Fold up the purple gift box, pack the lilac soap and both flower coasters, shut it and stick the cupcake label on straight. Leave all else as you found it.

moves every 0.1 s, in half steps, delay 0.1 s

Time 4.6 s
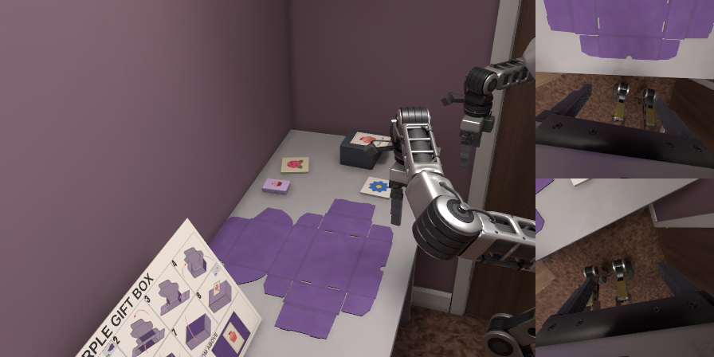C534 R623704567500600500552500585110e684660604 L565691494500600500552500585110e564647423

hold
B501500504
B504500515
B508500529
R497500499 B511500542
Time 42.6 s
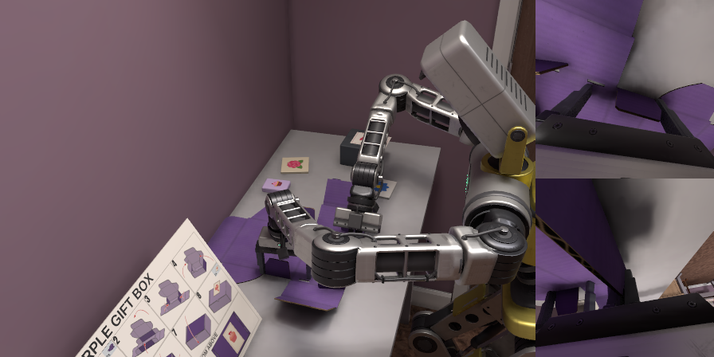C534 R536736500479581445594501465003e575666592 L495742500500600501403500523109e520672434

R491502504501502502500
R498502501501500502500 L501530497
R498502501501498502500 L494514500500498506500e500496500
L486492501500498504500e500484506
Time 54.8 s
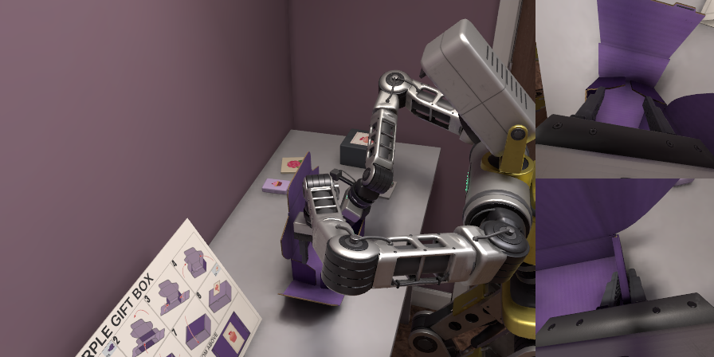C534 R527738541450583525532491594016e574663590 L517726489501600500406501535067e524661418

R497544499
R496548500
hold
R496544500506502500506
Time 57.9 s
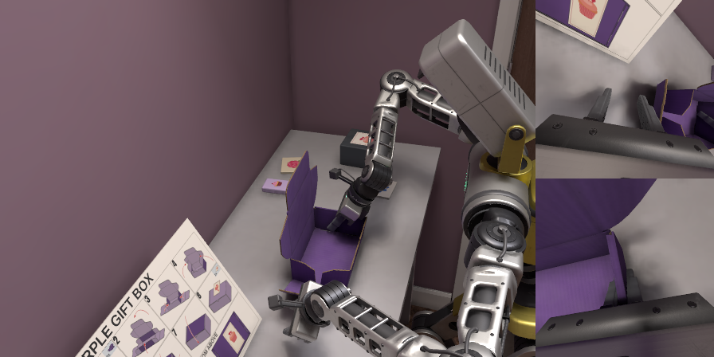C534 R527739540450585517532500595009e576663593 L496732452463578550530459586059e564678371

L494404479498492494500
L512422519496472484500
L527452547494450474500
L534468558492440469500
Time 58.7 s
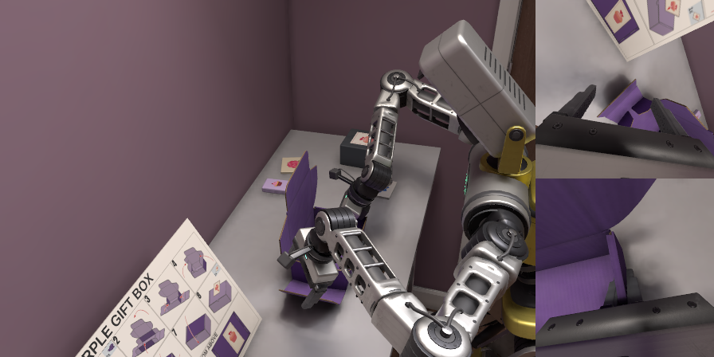C534 R527739540450585517532500595009e576663593 L504709459467592523465466587096e549667381

L543528597491416456500e411456628
L542538600492418458500e428472627
L530556583494436468500e450496602
L518570557496460480500
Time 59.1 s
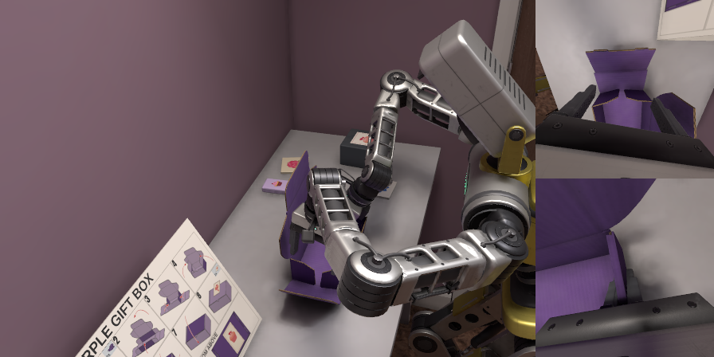C534 R527739540450585517532500595009e576663593 L512713477488599503418489555096e529658408

L509562529500480489500
L502542510
L498530501
L501534497
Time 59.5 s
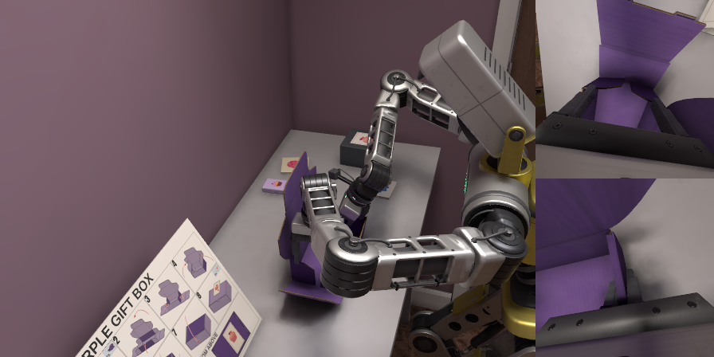C534 R527740540452586517532500595009e576663593 L516725488501600499405501531096e524661417

L501534497
hold
hold
R491494504513498512510 L501534497499502498490
R487490505524496512508
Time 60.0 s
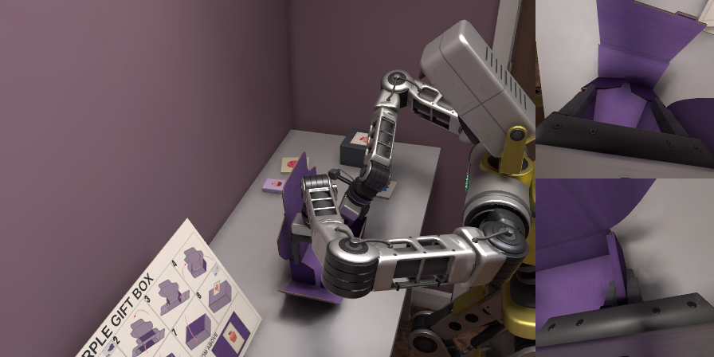C534 R527740540452586517533500594009e576664593 L515725488501600500405501531096e524662417

R490492506528498506500 L501532497
R494498507524500501500
R495500504515500500500
hold
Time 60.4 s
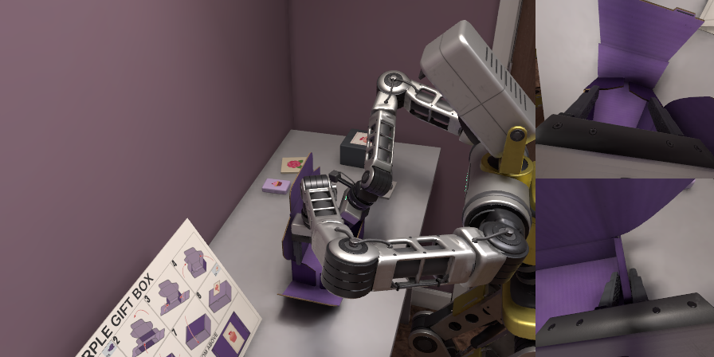C534 R526738541450581529531485594019e572661587 L515726488501600500405501531086e524662418

hold
hold
R494512502
R492520501
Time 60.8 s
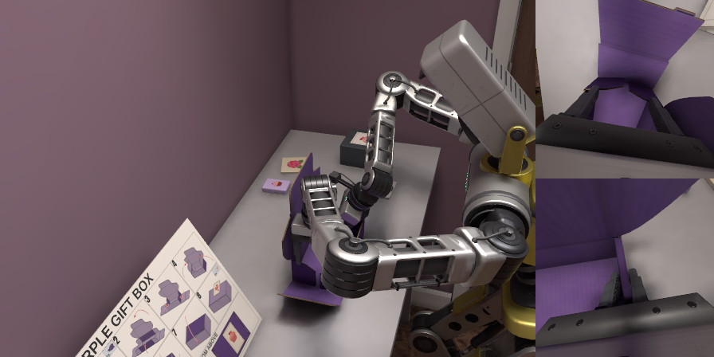C534 R526738541449581531531484594019e571661587 L515726488501600500405501531086e524662418

R493530503
R493538503
R491542504 L501532497
R491546504
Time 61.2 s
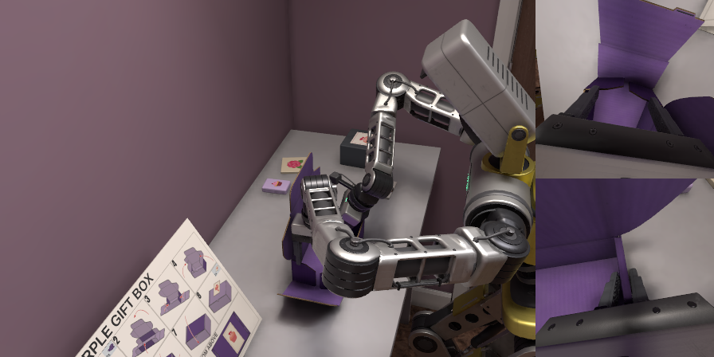C534 R526738542449580530531484594020e571662587 L515726488501600500405501531086e524662418

R489548504
R489548504
hold
hold
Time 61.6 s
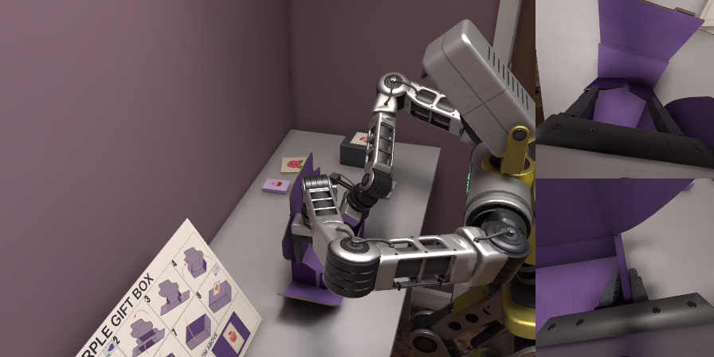C534 R526739541450581530530485594019e571663587 L515726488501600500405501531086e524662418

hold
R487548505
R485550506
R494506500499500498500 L492506501499500498500
hold
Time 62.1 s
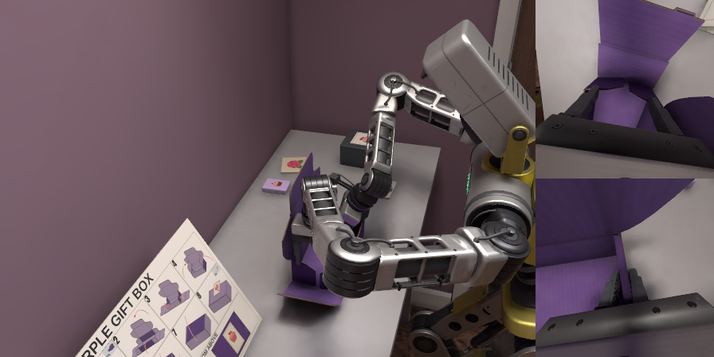C534 R526739541451582529530485594019e571663587 L515726488501600500405501531086e524662418

L496508500
hold
hold
R492498501499502520494 L503518497
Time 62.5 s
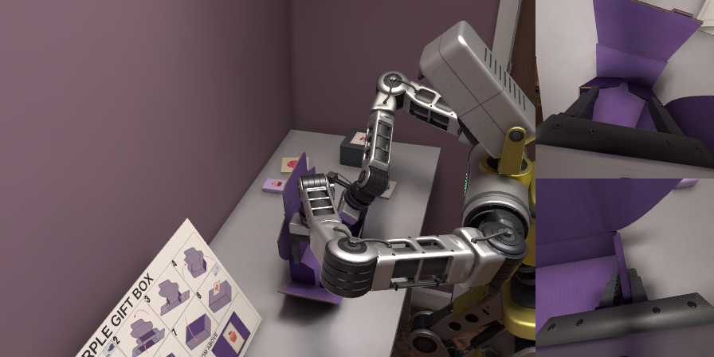C534 R526739541452584527530486594018e572662588 L514725489501600499405501531086e524662418

R488490503495502530500 L504526499
R492494501494502524500 L505532496
R496500500496500512500 L505538496
hold
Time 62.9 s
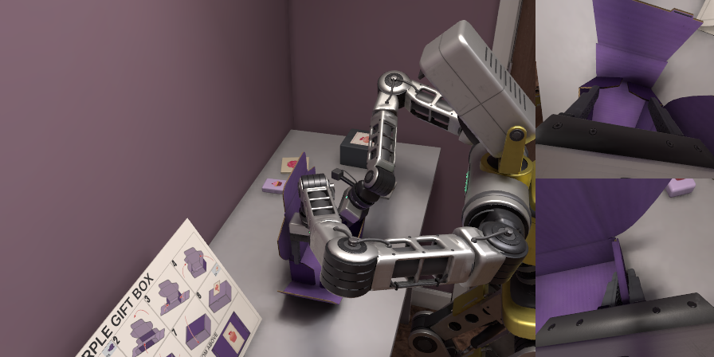C534 R524737541442577525532494594013e574663590 L514725489501600499405501531085e524662418

L505538496
R499506498501500502500
hold
R500506500
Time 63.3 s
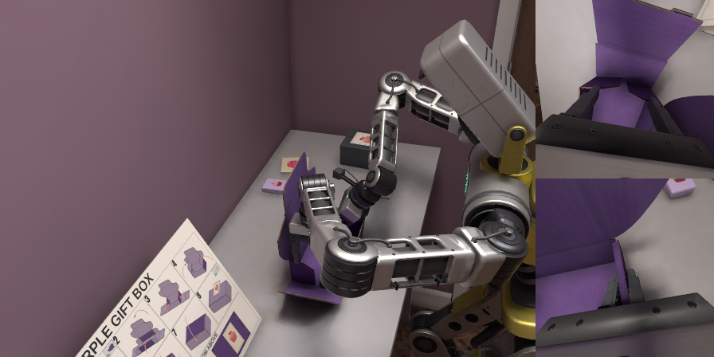C534 R524737541440576524532495595013e574663590 L514725489501600499405501531085e524662418

L505538496500502500493
hold
L503536497
L503536497501500497500
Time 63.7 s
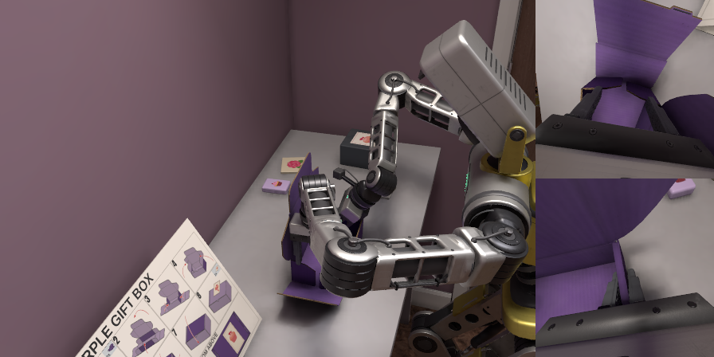C534 R524737541440576524532495595013e574663590 L514726489500600499405500531076e524662418

hold
R501504502508500499500
R501502504516500496500
R503502507521500494500
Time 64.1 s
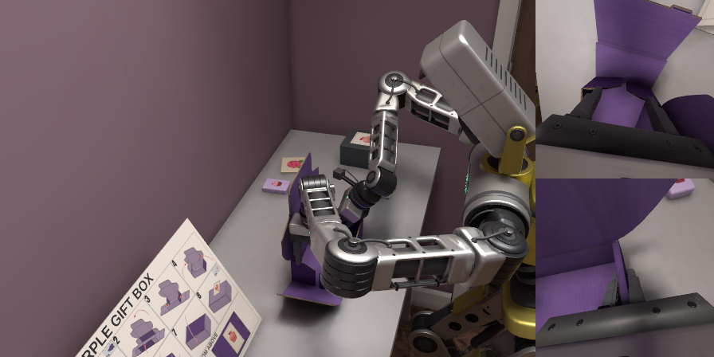C534 R524737542441576526532493594013e573663590 L514726489500600500405500531076e524662418

R502502510523502493500
R502504510517502495500 L503536497499500498500
R501508508
R499518509
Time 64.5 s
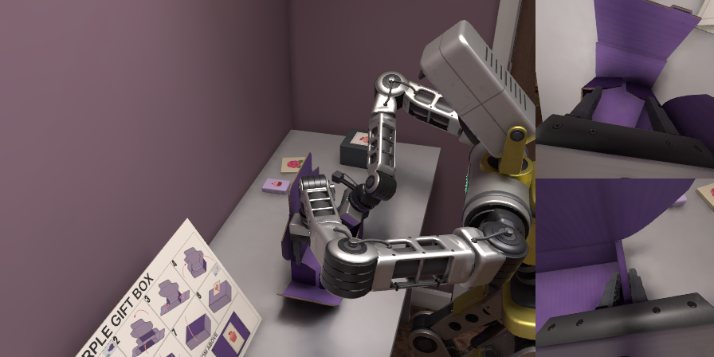C534 R525736542443575534530481593018e571661585 L514726489500600500405500531076e524662418

R499528509507504497493
R497538510507504497504
R497546510
R496552510
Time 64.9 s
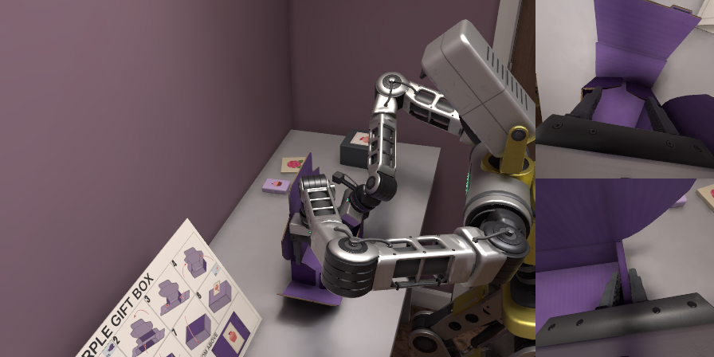C534 R525737542442575534530481593018e570662585 L514726489500600500405500531076e524662418

R496556510
R496556510
hold
hold
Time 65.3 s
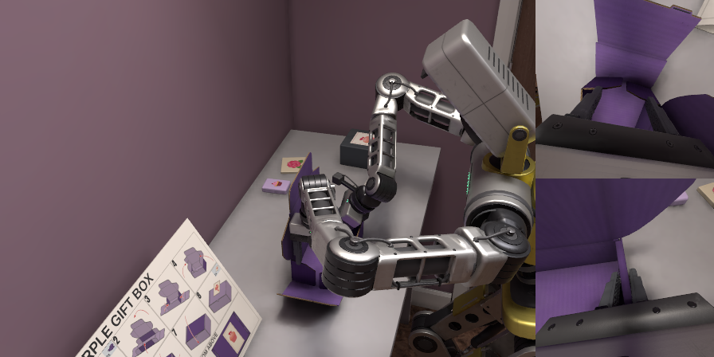C534 R525738542443575533530482594018e570662585 L514726489500600500405500531076e524662419

R494554511
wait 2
R493554509508504499510
R492554507508504499505
hold
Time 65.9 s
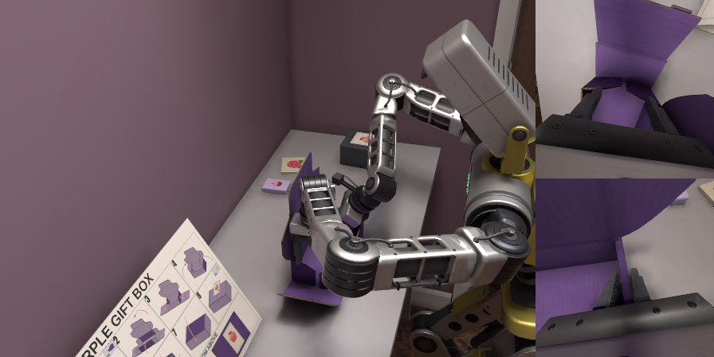C534 R525738542444576533530481593028e570663586 L514726489500600500405500531076e524662419

hold
hold
hold
hold
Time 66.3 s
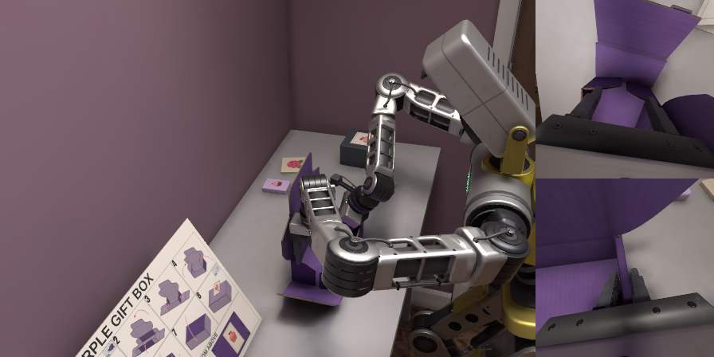C534 R525739542446578533529480594023e570662585 L514726489500600500405500531076e524662419

R493536503498504507477 L504504490500506500469
R496528500488506507500 L504474477502516506500
R498522501484506504500 L487460451506540521500
R499516498483502500500 L470462430510566535500
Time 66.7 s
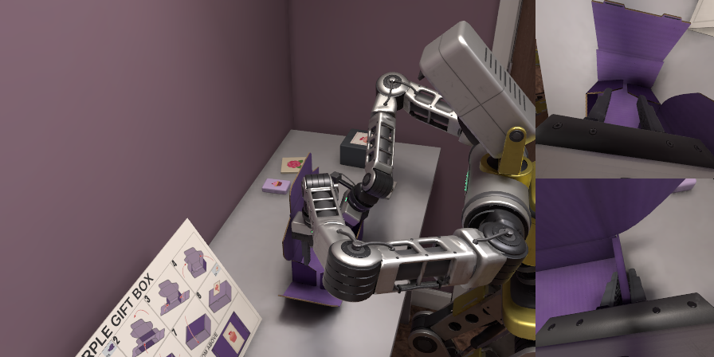C534 R525739541447580528531488594016e572663588 L515724486499600500407499537045e525661416

R497512499490500502500 L466472419509578539500
R498512501497500503500 L466478419507578540500e578520383
L463488422507578540500
L461498427507578540500
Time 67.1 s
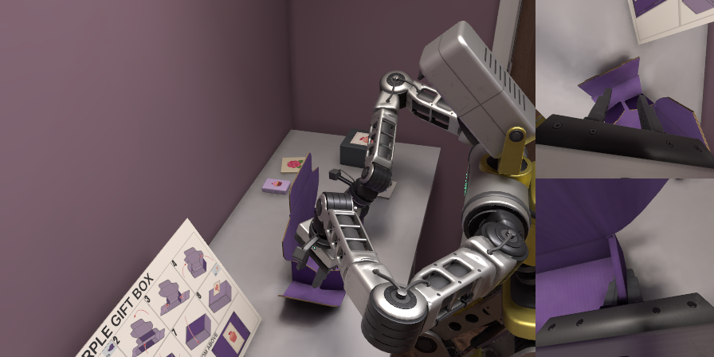C534 R526739541448583518532499595009e576664593 L507716468472594517450470581045e538664391

L458510433507574538500
R499512503501502504500 L459518441505568535500
L466530453505558530500
L476550473504548526500
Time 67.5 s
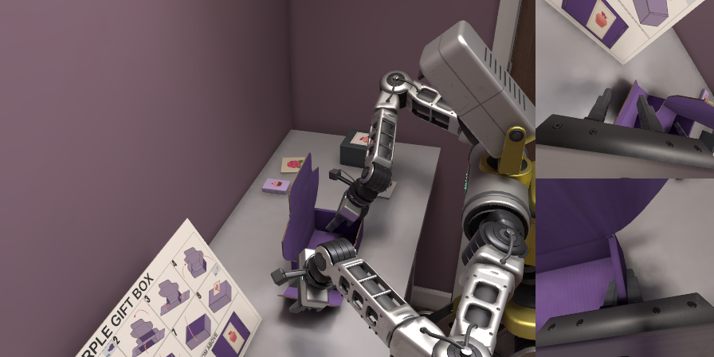C534 R526739541448583518532499595009e576664593 L499718454462583541508459591045e559675374

L490564496501534519500
L501570519
L507556523500504500500
L506528515
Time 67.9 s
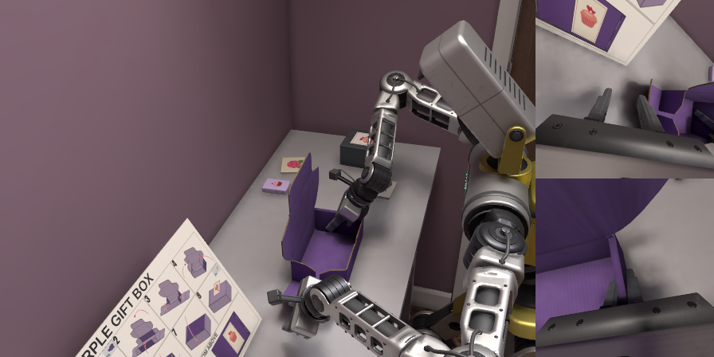C534 R526739541448583518532499595009e576664593 L497731454463578550531460586045e563678371

L501508504500500500500
hold
R498512501
L502492510
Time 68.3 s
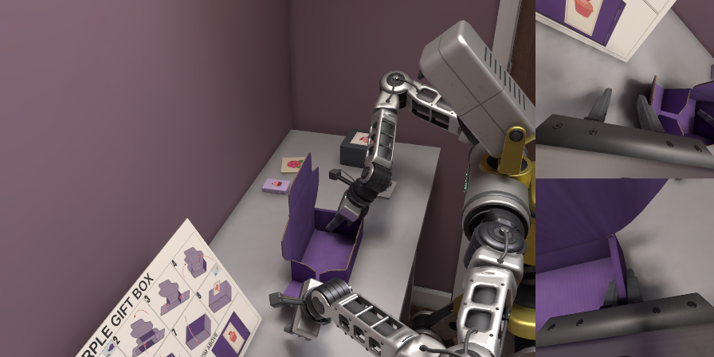C534 R526739541448583518532499595009e576664593 L498733455463578550531459586045e562678372

L510476530500498500500
L516468545
L517470549500498500500
L516478552
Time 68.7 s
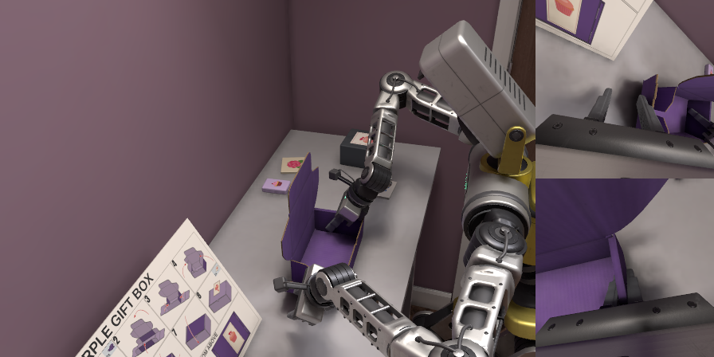C534 R526739541448583518532499595009e576664593 L501728462463578550530459586045e559677373

L517484554502500499500e463486525
L517488554504500499500e464484523
L517490554506500498500e463486527
L517494554
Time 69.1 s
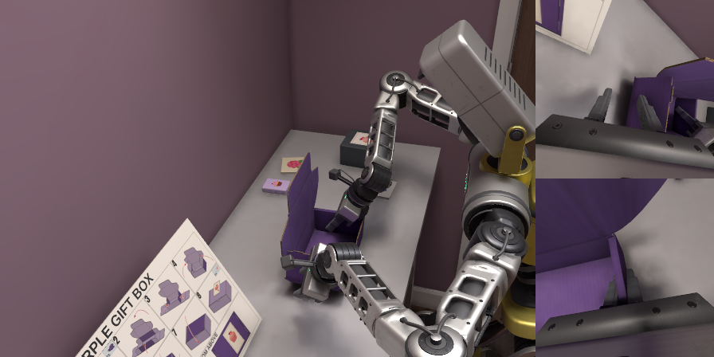C534 R526739541448583518532499595009e576664593 L504724472462578551529458586045e552674378

L516496552504502499500
L517498547506502498500
L516500545
L513508538
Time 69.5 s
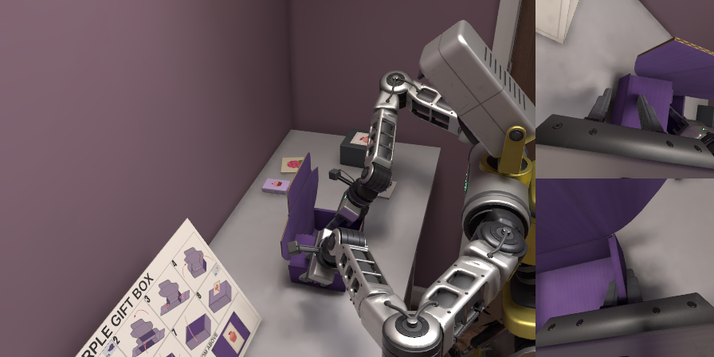C534 R526739541448583518532499595009e576664593 L508722484463576554529454584045e544672384

L507520523496500500500
L505522517494500500500
L509518529494500500500
L508518531484502504500e459486555
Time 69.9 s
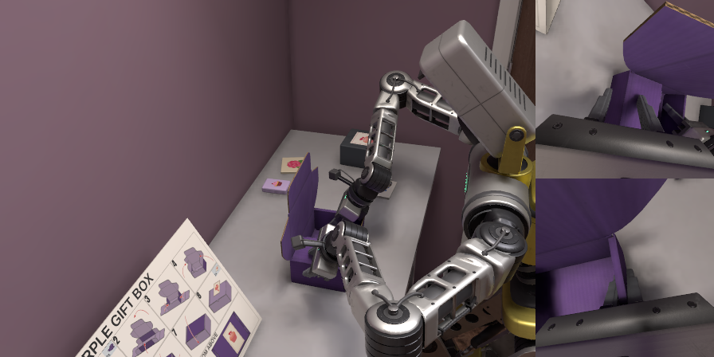C534 R526739541448583518532499595009e576664593 L510725489463577552529456585045e538672390

L504526520468502511500e452476569
L500532504458500514500
L499536496458498512500
L496538491463500510500
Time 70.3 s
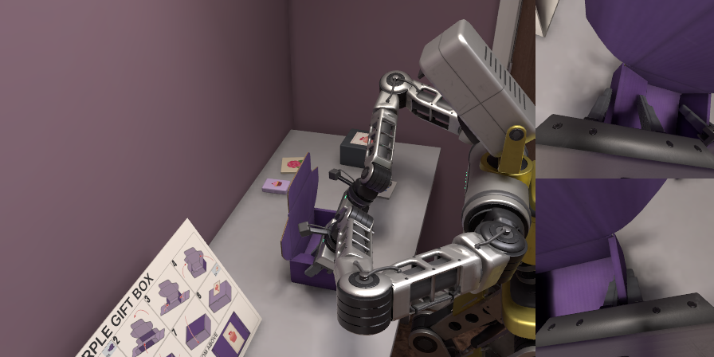C534 R526739541448583518532499595009e575664593 L511730494456584533532480593045e529668404

L493542481470500510500
L493534481481500505500
L496518491492500501500
L497506497
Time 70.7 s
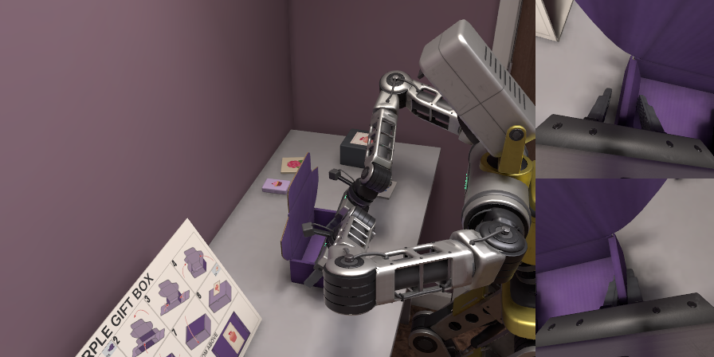C534 R526739541448583518532499595009e575664593 L510737491452586517532500595045e524668414

hold
hold
R499512503501500504510 L497500499499500503467
R499512503501500504504 L492496497490498513500
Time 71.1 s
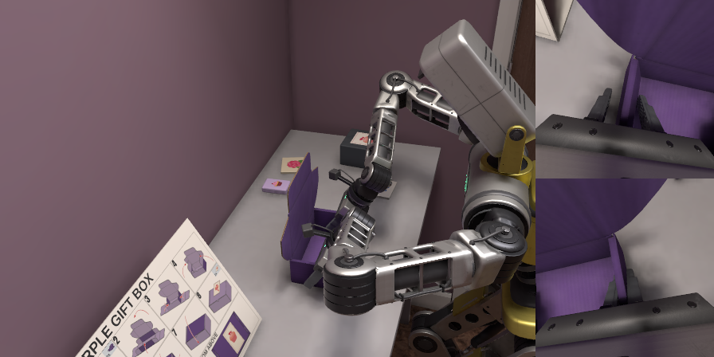C534 R526739541448583518532499595009e575664593 L510738491452586517533500595043e524668414

L482490488481496523500
R500512504 L480494488478500526500
L482496492478500526500
R499516503 L486500493486500519500
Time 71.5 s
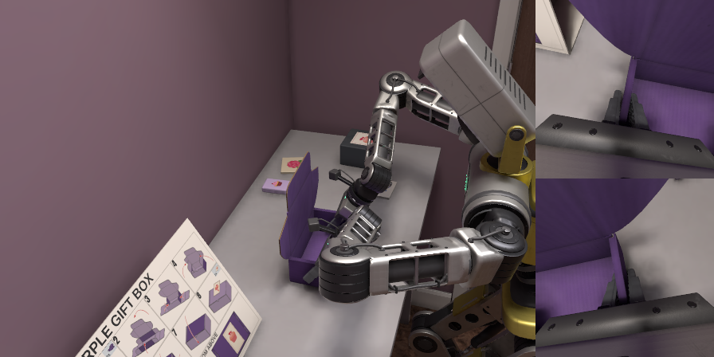C534 R525739541448583519532499595013e575664593 L508736490440579508532515594016e523667419

R499520503 L491508493493498509500
R501524502 L491518493
R501526504 L491526493495496504493
L489534494495496504504
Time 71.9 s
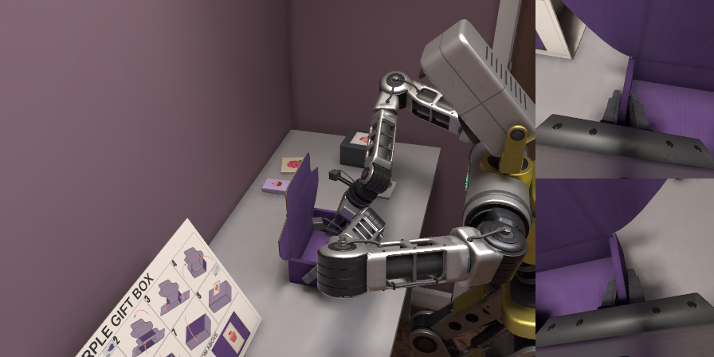C534 R525739540448583518532499595013e575664592 L508736490436577507533518593018e522667422

R500526504503500501500 L489542494
R500526504 L489546494
L489548494
L489548494
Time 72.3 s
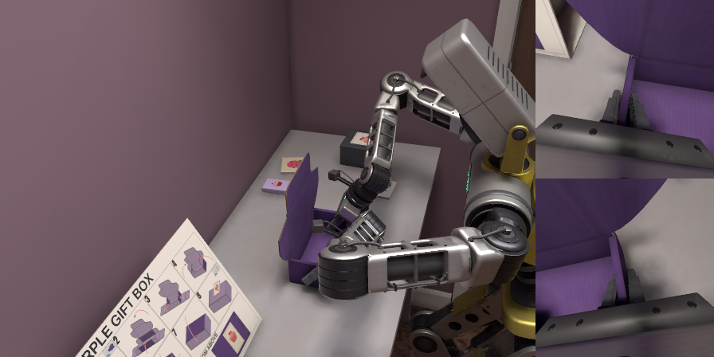C534 R525740540449584518532499595013e575664592 L508737490435576508533517593018e522668422

L487548494
hold
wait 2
R500516504502500506523 L488546496490494502510
R500500504 L488546498490494502505
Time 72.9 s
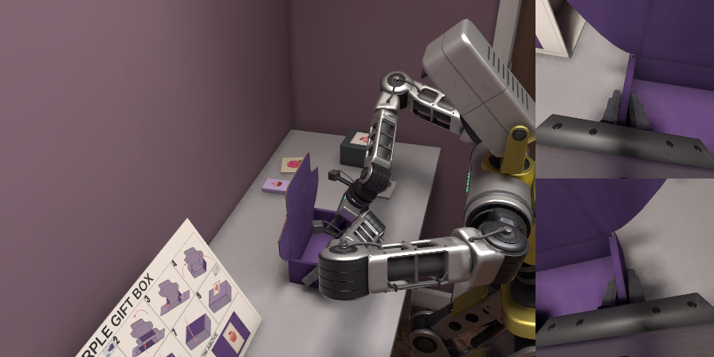C534 R525740540449584518532499595014e575664592 L508738490436576508533517593018e522669422

R500460504
R497414503 L486538503497496508500
R497392503501500502500 L486538503
R505398513499500496500
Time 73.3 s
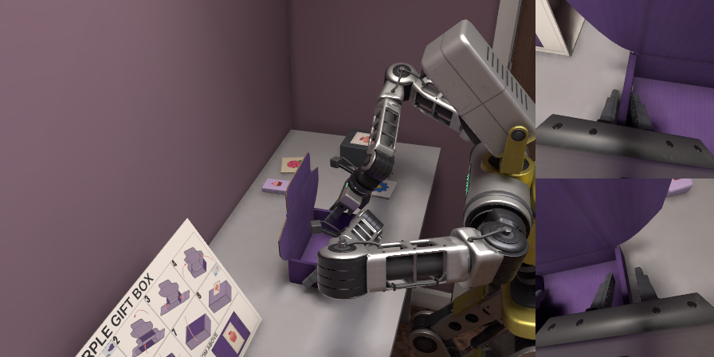C534 R526727541447583519532499595036e578659593 L508739489438578506533520592023e522668423

R534434542495502487500
R564470574490504476500
R582496592488508470500
R588508598487508467500e617522568
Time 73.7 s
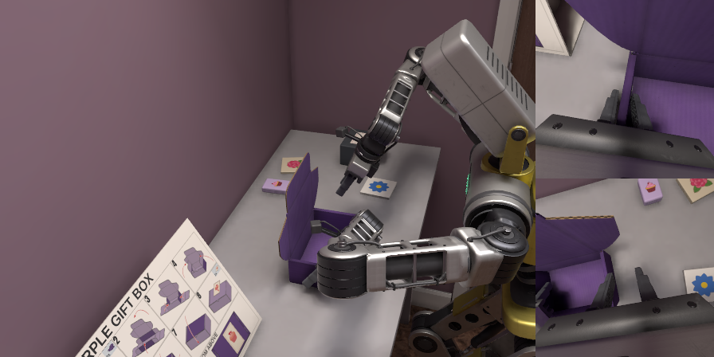C534 R537713552458589516535499594036e592651603 L508739489438579506533520592023e521668423

R592512601487508467500e623530557
R594512601487508467500
R594512601488508464500
R587510595489506466500
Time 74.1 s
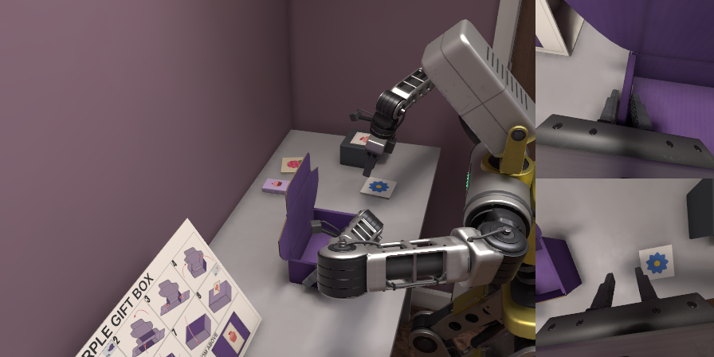C534 R558715573481598508540500592036e619658616 L508739489438579506534520592023e521668423

R565508573490506474500
R540508547493504481500
R516506524
hold
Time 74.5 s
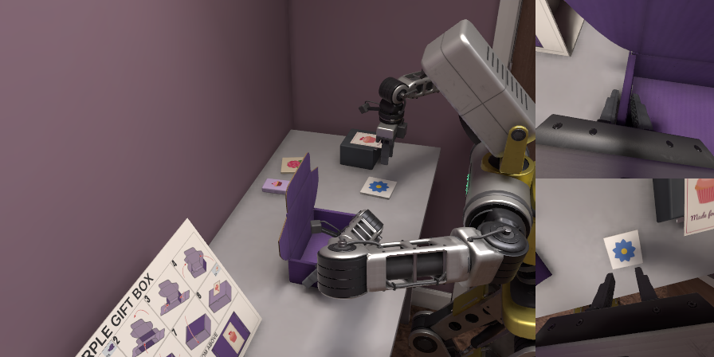C534 R571716586497600502542500591036e636667618 L508739489438579506534520592023e521668423

hold
hold
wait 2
R493504505
hold
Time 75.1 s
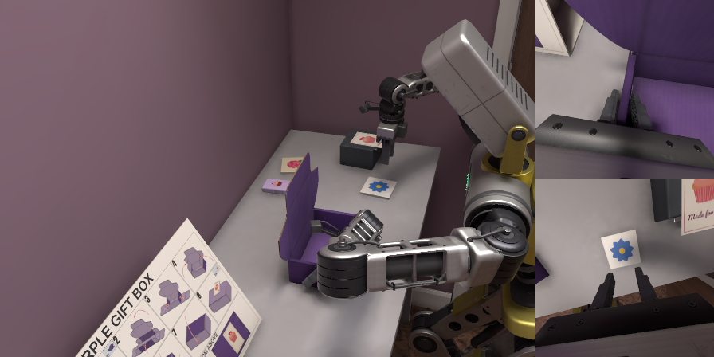C534 R572716587498600502543499590036e636667618 L508739489438579505534520592023e521668423

R493504503
R494504502
hold
R494506502501500497540 L486536501499494509513
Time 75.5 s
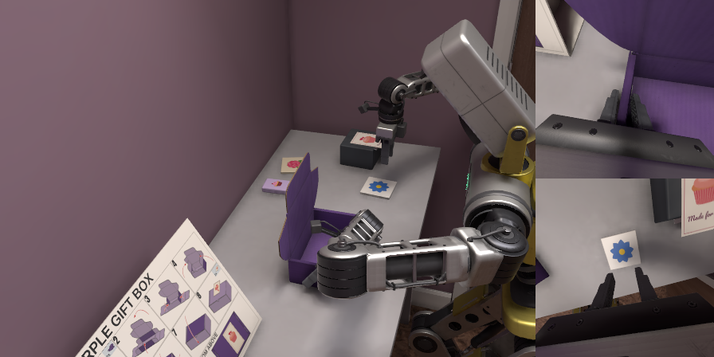C534 R571716587498600502543499590036e636667618 L508739489438579505533520592023e521668423

R489528504499500498540 L484524502499496509500
R483552505497500499540 L483510500501498508500
R481564505497502497536 L487502505511496500500e503498490
R483564505 L498498512523496487500
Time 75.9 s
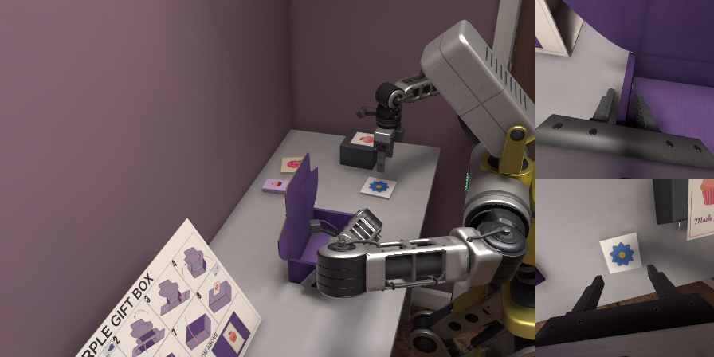C534 R570722588499600501543499590081e635668618 L507739490439579506534520592036e522668422

R486562503e483500500 L504498509524496484500
R488562503500500500500 L505500502519498488500
R493558503 L504502499510500494500
R498552501
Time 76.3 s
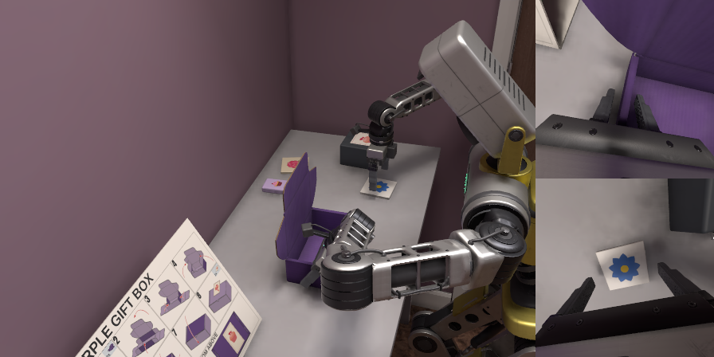C534 R566736589500600501543499590110e631669618 L508738491448584516533502595036e524668415

R500532500
R500512500
hold
hold
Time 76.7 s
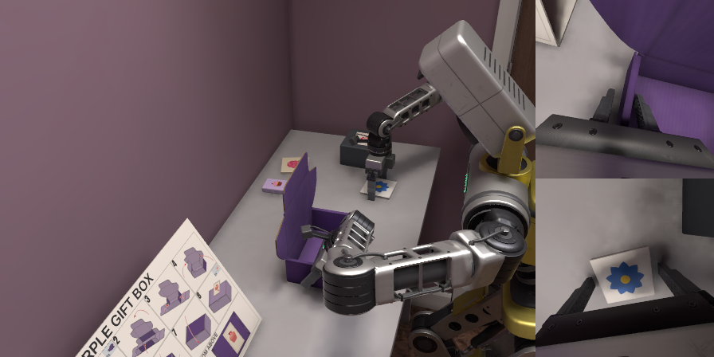C534 R566743589500600501543499590110e629671619 L508738491448584517533501594036e524668414

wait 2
R504500499
R506500498
hold
R500500500
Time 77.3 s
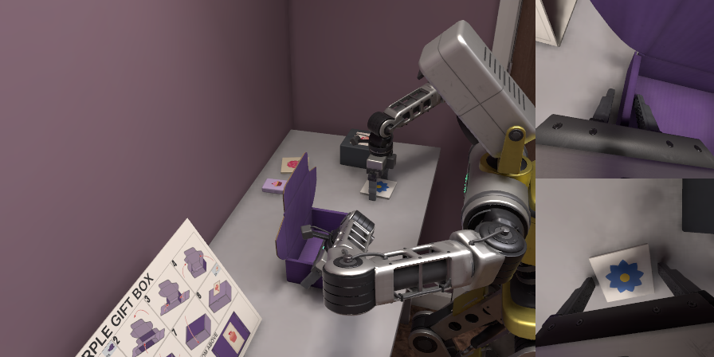C534 R567743589500600501543499590110e630671619 L508738491448584517533501594036e524668414

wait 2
R500500500500500500495 L500454500
R500494500 L500406500
R500454500500500500495 L500390496501500497500
R500412500 L500398483496500491500
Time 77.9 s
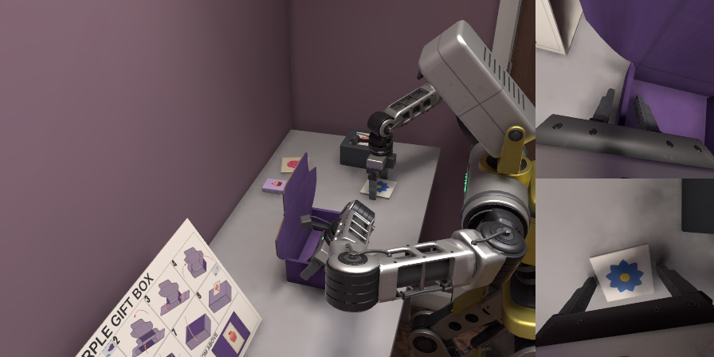C534 R567742589500600501543499590105e630671619 L508728491448584517533501594036e526663412

R500392500500500500495 L498422441490500474500
R498396494 L497448400484500455500
R480416467499498498495e467458494 L499466378480500443500e547500428
R461442438e433448488 L503476376479500442500
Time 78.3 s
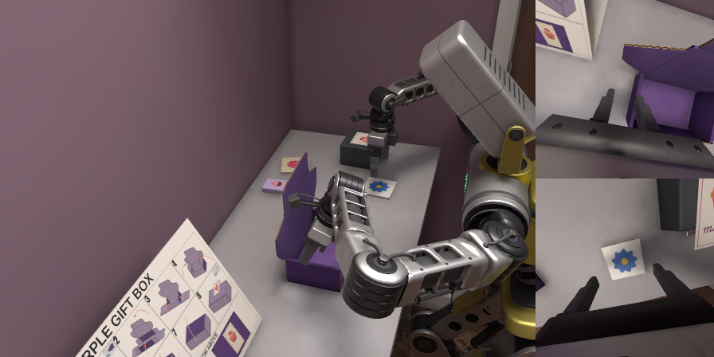C534 R567721588500600501544500590095e632667618 L507710478465593511533501594036e534657400

R444472412500496500495e408446478 L502484402484500455500
R435496395500496500500 L501490437491500471500
R432506389500496500495 L499496470494500485500
R432508387498496501500
